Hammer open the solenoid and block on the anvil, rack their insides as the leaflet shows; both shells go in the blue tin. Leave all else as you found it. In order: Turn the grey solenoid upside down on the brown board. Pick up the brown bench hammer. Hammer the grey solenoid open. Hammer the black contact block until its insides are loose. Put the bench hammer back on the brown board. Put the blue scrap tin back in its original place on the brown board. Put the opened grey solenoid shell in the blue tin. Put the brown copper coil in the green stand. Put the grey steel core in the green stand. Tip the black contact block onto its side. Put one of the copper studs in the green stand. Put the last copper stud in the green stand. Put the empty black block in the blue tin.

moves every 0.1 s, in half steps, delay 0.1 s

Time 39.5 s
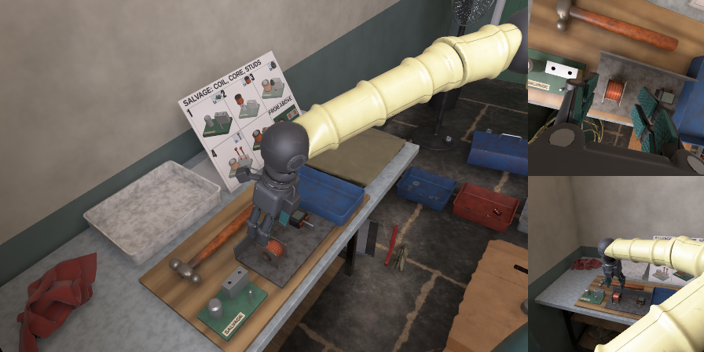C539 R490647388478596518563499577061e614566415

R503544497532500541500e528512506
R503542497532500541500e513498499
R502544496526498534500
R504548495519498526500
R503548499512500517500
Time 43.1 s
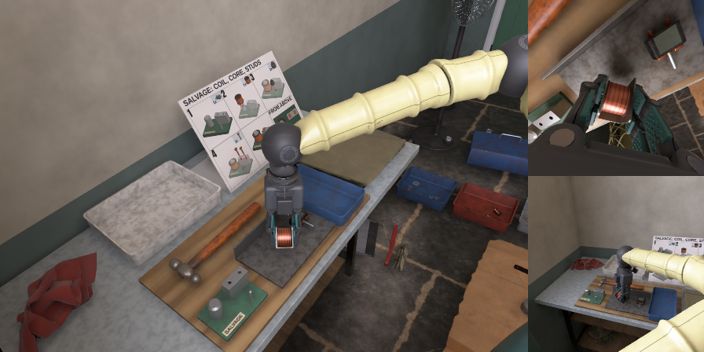C539 R498660395496599486600504496037e618582421

R509504513450550515500
R509506513452550520500
R507506514453548521500
R505510513461540519500
R505516509469532515500
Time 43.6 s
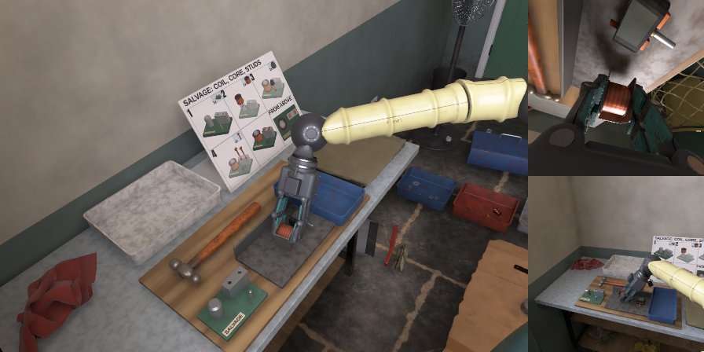C539 R500662398470581450587502451037e637601423

R503522503481518507500
R500524500494506504500
R498514499
hold
hold
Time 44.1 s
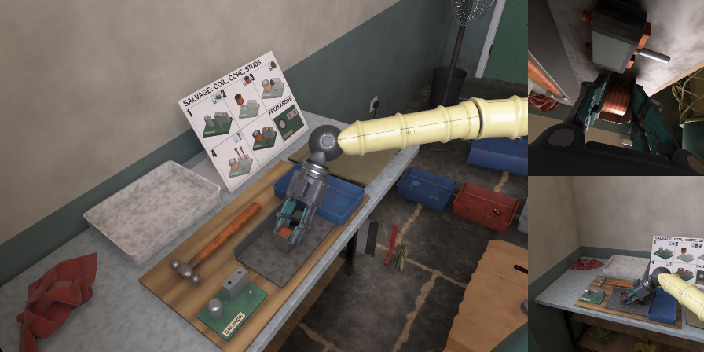C539 R501666399457571444579500438037e645611422

R501506498500500500518
R501502498
hold
hold
R498498499
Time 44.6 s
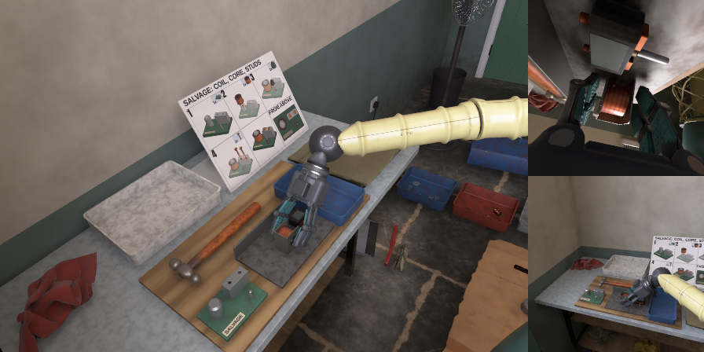C539 R501667399457571444579500438055e646611422

hold
hold
hold
R499500497511500490500
R497500497524500480500
R494498493539500472500
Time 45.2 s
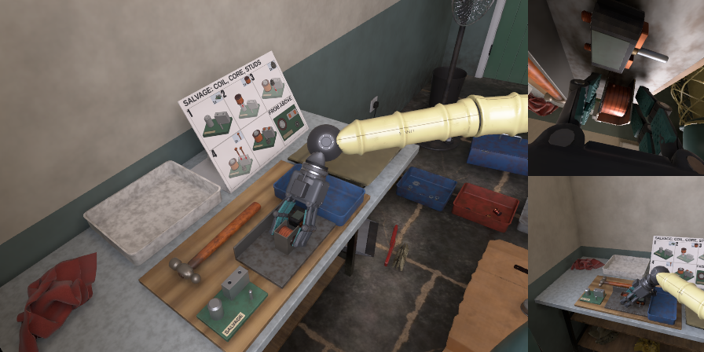C539 R501666399460576449579499438056e644608422

R496500494550500463500
R496498494555500457500
R495498496557500456500
R495498496558500454500e370382463
R495498496558500454500
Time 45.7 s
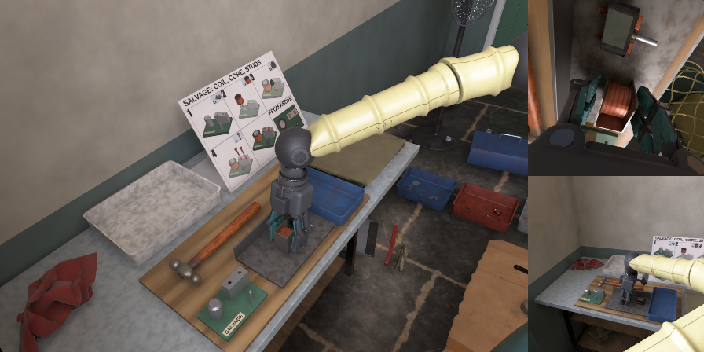C539 R500667398493599491579500438056e622578419

R495498496557500456500
R495498496557500456500
R495498496555500457500
R496500494551500459500
R496500494543500467500
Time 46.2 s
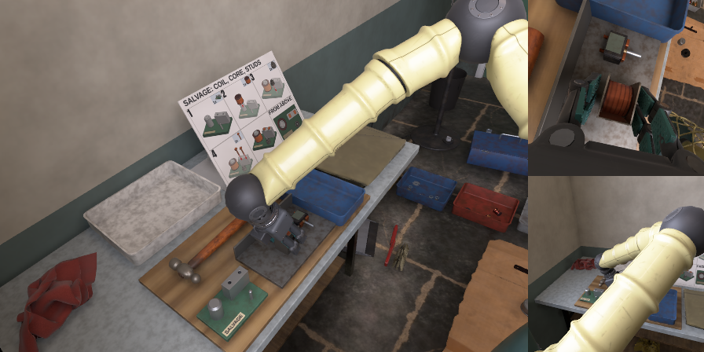C539 R499667397532586540578500438056e583555404

R497498497533500475500
R499498497517500486500
hold
hold
R500500500500500500460
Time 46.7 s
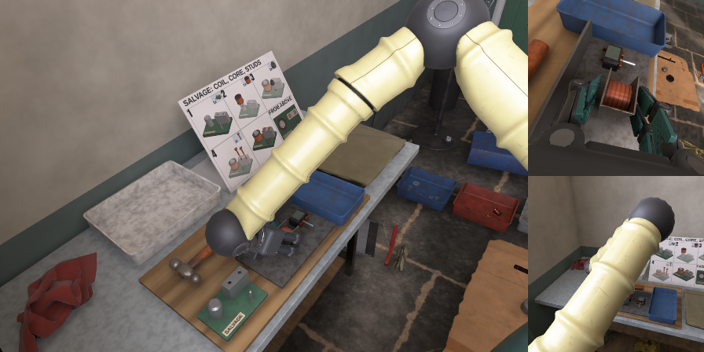C539 R498666396544571556579500438055e564551392

R498500499500500500460
R500500500500500500460
R500500500500500500490
R500500500500500500490
R500500500500500500490
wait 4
R499488497490502508500
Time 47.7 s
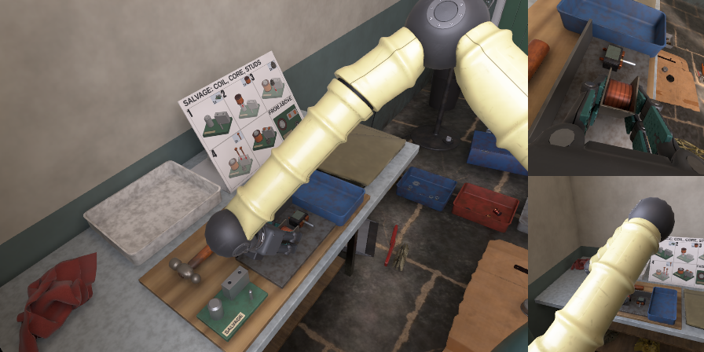C539 R498666396544571556579500438037e563551392

R500478496477504518500
R501476494463504529500
R498480490455504537500
R496486489450506543500
R496492489446506546500
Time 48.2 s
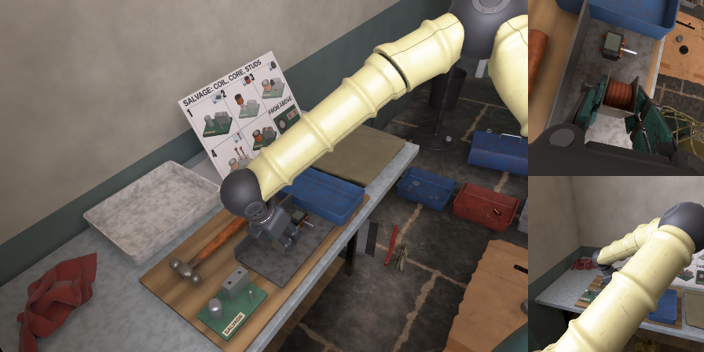C539 R498662394525592530576500435037e583552402

R496496489446506546500
R495498491446506548500
R494500489447506549500
R496502489447506549500
R496506489449506549500
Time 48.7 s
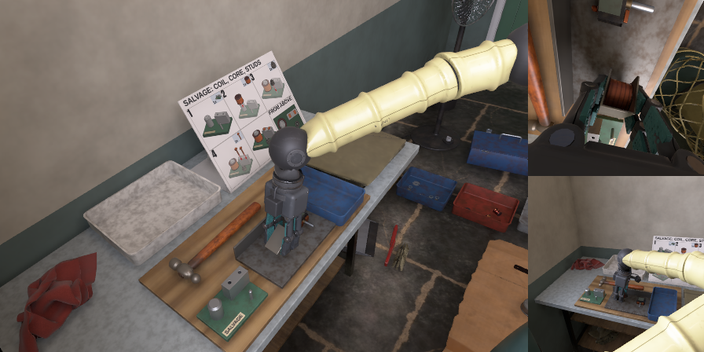C539 R496662391483597482573500431037e619574418

R495512491452506548500
R496516494460506541500
R499518497468506532500
R498522499481504518500
R498524499
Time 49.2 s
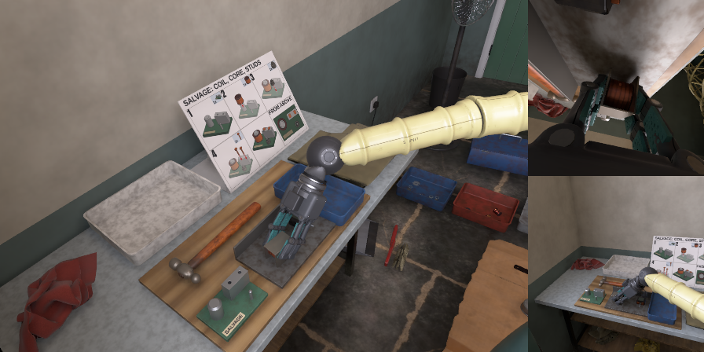C539 R496667389450572452569499428037e643606423

R498518499
hold
hold
R498518499503500499500
R498514499503500499518
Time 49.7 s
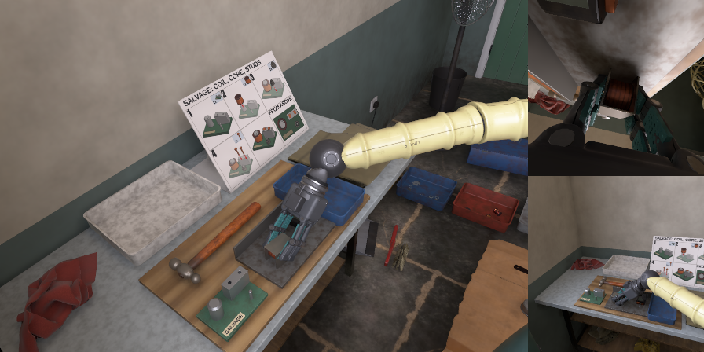C539 R496667389449570451569499427037e645610422

R498506499
R498498499
R499494497
hold
hold
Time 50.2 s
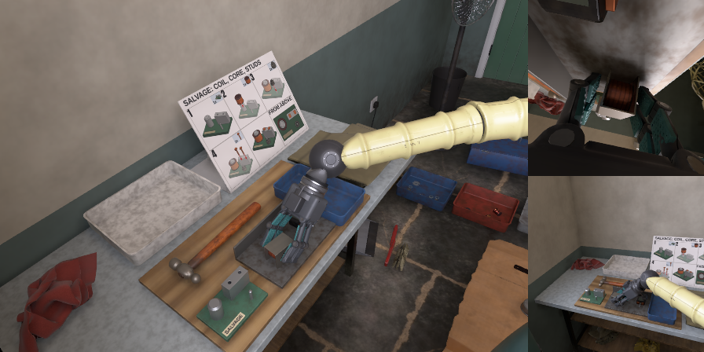C539 R496667389449571451569500427055e644610422

hold
hold
R500476500
R496448500
R483422499504498495500
R465414500512496488500e446434502
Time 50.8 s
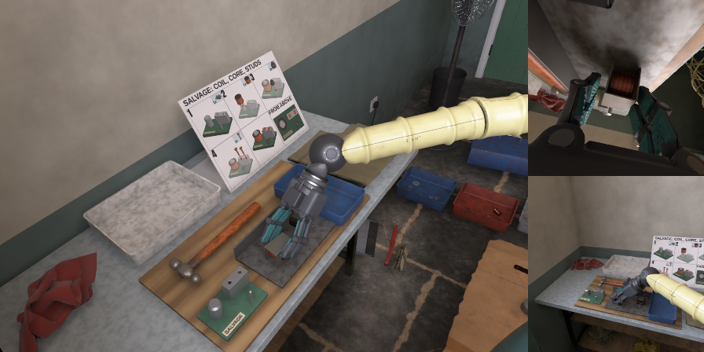C539 R496663390449571451569500427056e644607422

R434440501522494479500e401450506
R408476500530494472500e356458503
R394494501534494469500e333438490
R397496500536492468500e332422474
R400494499536492468500
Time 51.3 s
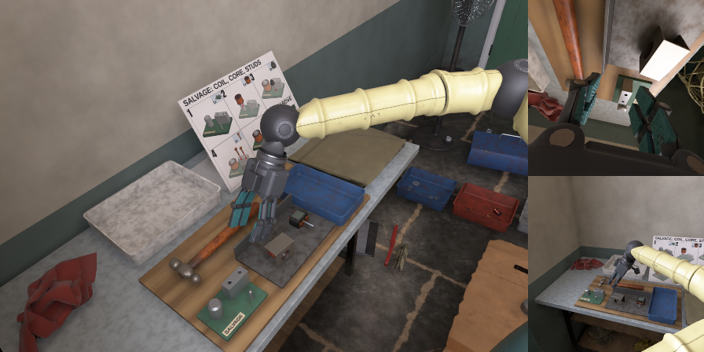C539 R477649390467588466573500431055e615592422

R403496502535494470500
R402496504535494470500e343466445
R419496501531494475500e367490449
R436498500523496482500
R464498501516498490500
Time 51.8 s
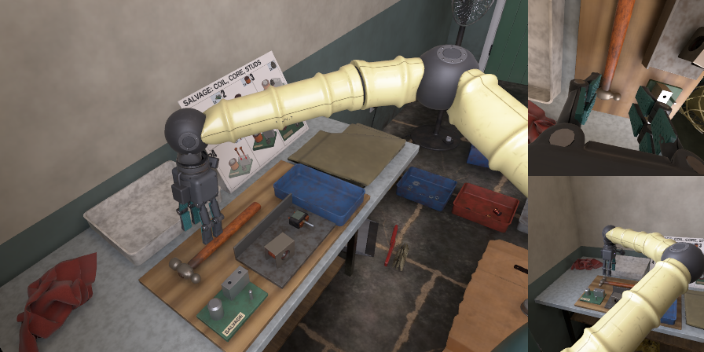C539 R451647390496600493577499437055e573579410

hold
hold
hold
R499526497500500500487
R499554497
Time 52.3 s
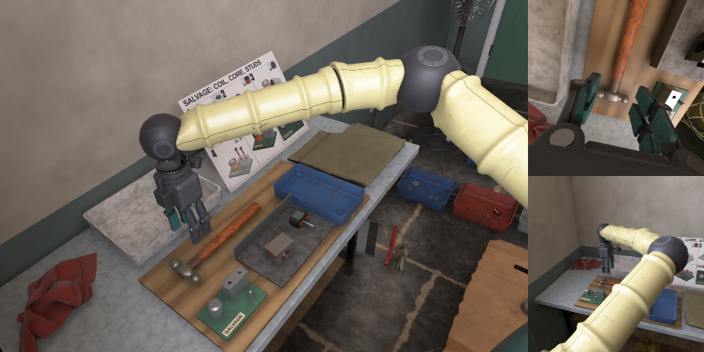C539 R447647391501600500578500437055e565577406

R501580498500498500500
R502590496
R502580495
R501562498
R501544498
